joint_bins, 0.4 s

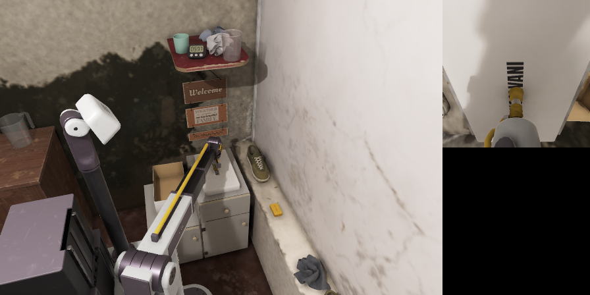R joints -62 82 173 173 0 -82 -42, 439 720 215, 0 0 -100, -97 -23 0, 0. Torso joints 350. Camera 176 -575 1443, 18 76 -63, 97 -25 -2

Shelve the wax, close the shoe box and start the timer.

127 134 126 126 128 122 129 0 128
